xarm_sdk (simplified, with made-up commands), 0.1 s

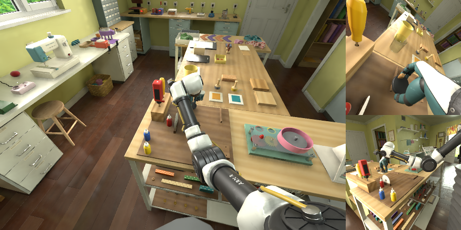R 613 -374 104, 0 0 -100, 73 -69 0, 50, tips 15 12 125, 24 77 125, 6 77 125, -10 41 56, -22 41 51. Base. Head -23 42. Camera 77 -36 617, 67 -29 -69, -39 -92 0
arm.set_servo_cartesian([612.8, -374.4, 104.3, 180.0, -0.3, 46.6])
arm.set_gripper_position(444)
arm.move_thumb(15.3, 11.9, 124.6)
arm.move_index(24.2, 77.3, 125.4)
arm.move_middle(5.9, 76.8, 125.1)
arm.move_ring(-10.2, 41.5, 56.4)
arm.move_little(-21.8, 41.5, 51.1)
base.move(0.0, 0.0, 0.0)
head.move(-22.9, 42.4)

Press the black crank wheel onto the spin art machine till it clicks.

arm.set_servo_cartesian([583.1, -409.9, 98.2, 179.9, 0.2, 41.6])
arm.set_gripper_position(315)
arm.move_thumb(17.1, 45.1, 117.5)
arm.move_index(22.7, 60.8, 121.7)
arm.move_middle(5.3, 59.5, 120.1)
arm.move_ring(-10.2, 43.5, 55.4)
arm.move_little(-21.4, 41.6, 50.6)
